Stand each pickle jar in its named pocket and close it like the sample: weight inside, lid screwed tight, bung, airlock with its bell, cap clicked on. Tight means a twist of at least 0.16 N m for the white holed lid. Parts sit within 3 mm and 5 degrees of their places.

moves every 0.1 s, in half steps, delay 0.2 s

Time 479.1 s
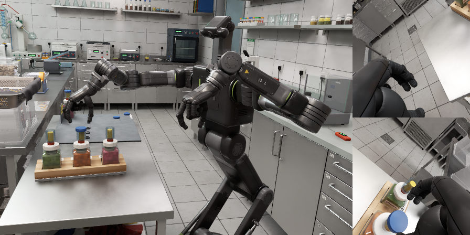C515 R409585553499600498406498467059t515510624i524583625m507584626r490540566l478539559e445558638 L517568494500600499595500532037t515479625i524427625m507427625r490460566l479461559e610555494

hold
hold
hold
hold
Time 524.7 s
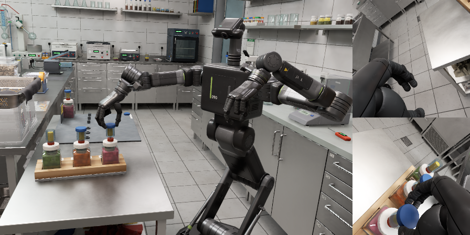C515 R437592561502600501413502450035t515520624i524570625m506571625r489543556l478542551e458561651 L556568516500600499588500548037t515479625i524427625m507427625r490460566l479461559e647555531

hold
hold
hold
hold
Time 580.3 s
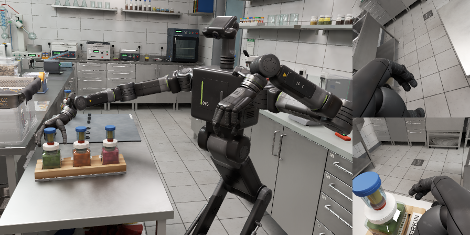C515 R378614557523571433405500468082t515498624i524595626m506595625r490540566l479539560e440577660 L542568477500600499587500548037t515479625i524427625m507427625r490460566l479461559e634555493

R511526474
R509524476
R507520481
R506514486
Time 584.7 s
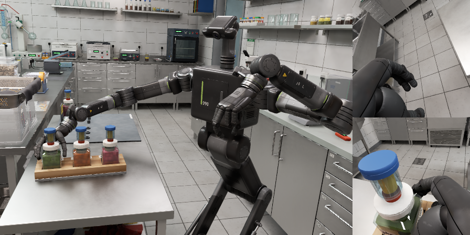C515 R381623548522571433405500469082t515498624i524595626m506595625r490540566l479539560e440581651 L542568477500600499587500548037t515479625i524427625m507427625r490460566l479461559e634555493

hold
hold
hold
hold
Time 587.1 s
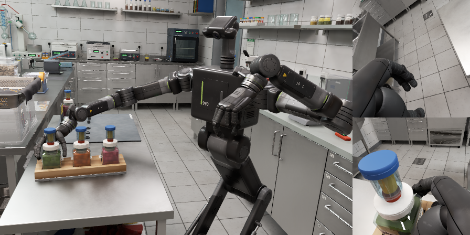C515 R381623548522571433405500469082t515498624i524595626m506595625r490540566l479539560e440581651 L542568477500600499587500548037t515479625i524427625m507427625r490460566l479461559e634555493

R493498498
hold
R496496501
hold
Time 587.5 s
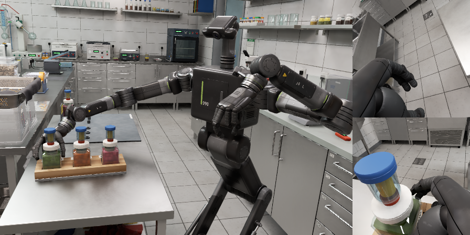C515 R379624548522571433405500469082t515498624i524595626m506595625r490540566l479539560e440582649 L542568477500600499587500548037t515479625i524427625m507427625r490460566l479461559e634555493

hold
hold
Rt500502501
hold
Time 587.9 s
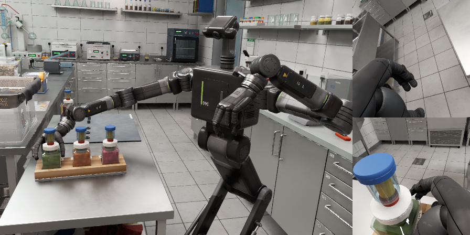C515 R379624548522571433405500469083t515497624i524595626m506595625r490540566l479539560e440582649 L542568477500600499587500548037t515479625i524427625m507427625r490460566l479461559e634555493

hold
Rt501503501
Rt501504501
hold
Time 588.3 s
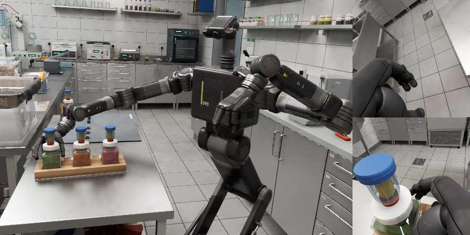C515 R379623548522571433405500469084t515496624i524595626m506595625r490540566l479539560e440582649 L543568477500600499587500548037t515479625i524427625m507427625r490460566l479461559e634555493

hold
Rt501505500
hold
hold
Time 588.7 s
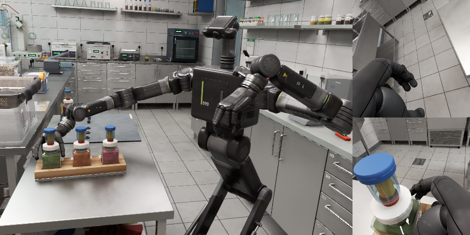C515 R379623548522571433405500469083t515497625i524595626m506595625r490540566l479539560e440582649 L543568477500600499587500548037t515479625i524427625m507427625r490460566l479461559e634555493

hold
R499496502
R504490511500502500500
R505480524
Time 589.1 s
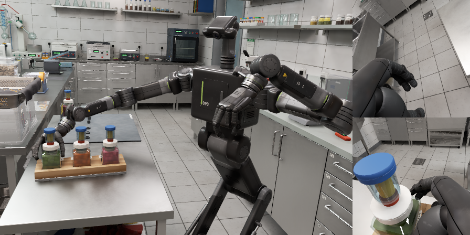C515 R379624548522571433405500469082t515498624i524595626m506595625r490540566l479539560e440582649 L543568477500600499587500548037t515479625i524427625m507427625r490460566l479461559e634555493

R501466537
R498456547t499500500
R496446556498500499500t499498500
R505446557t499497500
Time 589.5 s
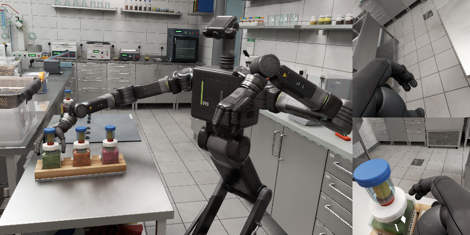C515 R379620551521571433405500470079t516501625i524595626m506595625r490540566l479539560e440580654 L542568476500600499587500548037t515479625i524427625m507427625r490460566l479461559e634555493

R535460552t500498500
R570478543
R593494536
R597498531
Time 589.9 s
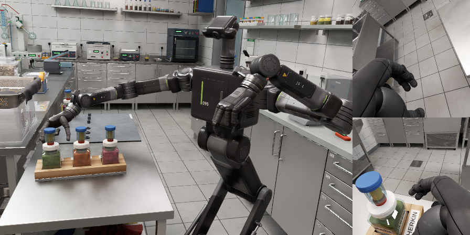C515 R383610563521570432405500470082t515498624i524595626m506595625r490540566l479539560e441575666 L542568477500600499587500548037t515479625i524427625m507427625r490460566l479461559e634555493

R587506519
R573516505
R550528485
R533536471
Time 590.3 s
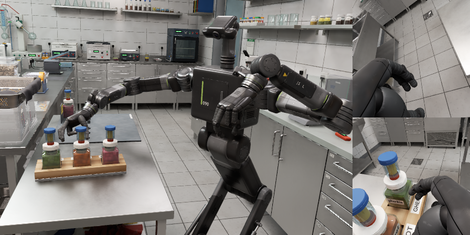C515 R400611568521570432405499470082t515498624i524595626m506595625r490540566l479539560e445572679 L543568477500600499587500548037t515479625i524427625m507427625r490460566l479461559e634555493

R520540464
R515538466
R511532467
R510528472
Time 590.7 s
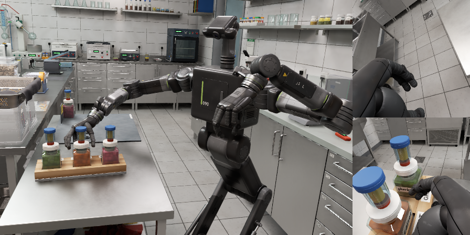C515 R406618563521570432405500470082t515498624i524595626m506595625r490540566l479539560e445576678 L542568477500600499587500548037t515479625i524427625m507427625r490460566l479461559e634555493

R505520482
R501510491
R496502495
R493500498
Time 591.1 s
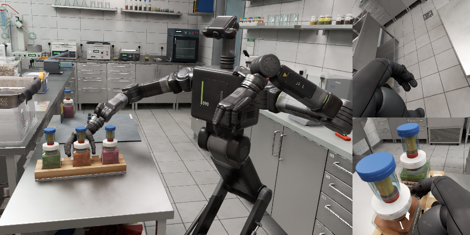C515 R408623558522570432405500470082t515498624i524595626m506595625r490540566l479539560e445581673 L542568477500600499587500548037t515479625i524427625m507427625r490460566l479461559e634555493

R493498498
R494498500
R496498499
R496498499
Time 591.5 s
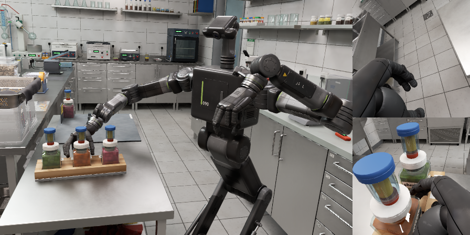C515 R407624557522570432405500470082t515498624i524595626m506595625r490540566l479539560e444581672 L542568477500600499587500548037t515479625i524427625m507427625r490460566l479461559e634555493

hold
hold
R498498501
hold
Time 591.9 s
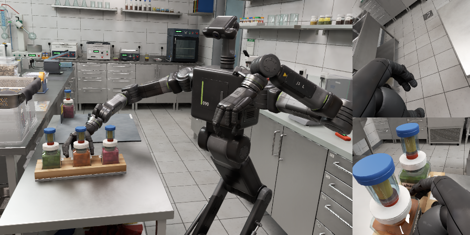C515 R406623557522570432405500470083t515497624i524595626m506595625r490540566l479539560e444581671 L543568477500600499587500548037t515479625i524427625m507427625r490460566l479461559e634555493

Rt501502500
hold
Rt501503500
hold
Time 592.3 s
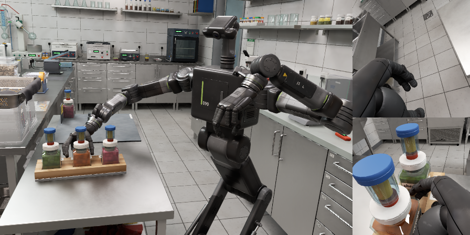C515 R406623557521570432405500470083t515497624i524595626m506595625r490540566l479539560e444581671 L543568477500600499587500548037t515479625i524427625m507427625r490460566l479461559e634555493

Rt500503501
hold
hold
Rt501504501
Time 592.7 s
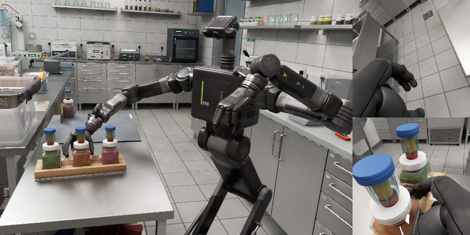C515 R406623557521570432405500470083t515497624i524595626m506595625r490540566l479539560e444581671 L543568477500600499587500548037t515479625i524427625m507427625r490460566l479461559e634555493

hold
hold
hold
Rt500504501
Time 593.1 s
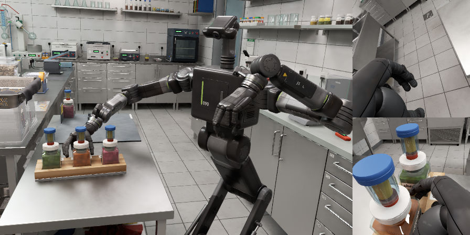C515 R406623557521570432405500470083t515497624i524595626m506595625r490540566l479539560e444581671 L543568477500600499587500548037t515479625i524427625m507427625r490460566l479461559e634555493

hold
R501496504
R504494507t501505500
R504482520
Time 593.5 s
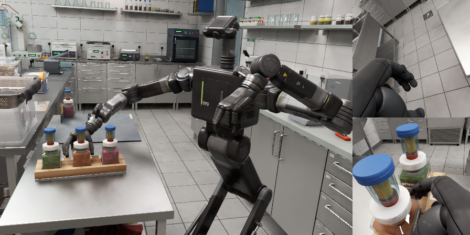C515 R406623557521570432405500470083t515497625i524595626m506595625r490540566l479539560e444581671 L543568477500600499587500548037t515479625i524427625m507427625r490460566l479461559e634555493

R500466534
R492450549t500500499
R487440559t499497500
R484436564t499496500
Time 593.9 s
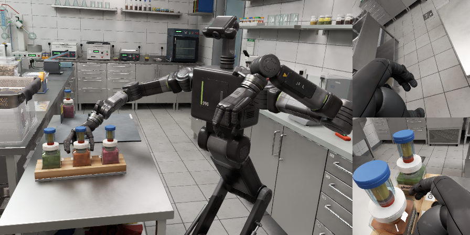C515 R406619561521570432405500470078t516502625i524595626m506595625r490540566l479539560e445579675 L542568477500600499587500548037t515479625i524427625m507427625r490460566l479461559e634555493

R484432564
R496434556507492504500t500499500
R510436547516484512500
R524440539522476516500
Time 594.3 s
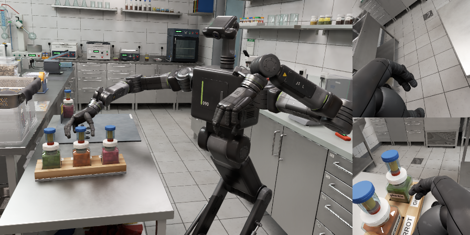C515 R403606574521571432405500470082t515498624i524595626m506595625r490540566l479539560e447569685 L542568477500600499587500548037t515479625i524427625m507427625r490460566l479461559e634555493

R529444533522474518500
R532448530524474518500
R534450529525474520500
R534448529525474520500
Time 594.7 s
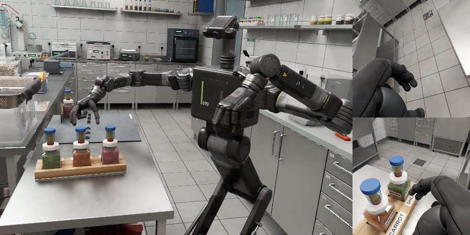C515 R408595582522582446411495455082t515498624i524595626m506595625r490540566l479539560e449562691 L543568477500600499587500548037t515479625i524427625m507427625r490460566l479461559e634555493

R533448532525476520500
R534448529524476518500
R534450529524474518500
R534450529524474518500
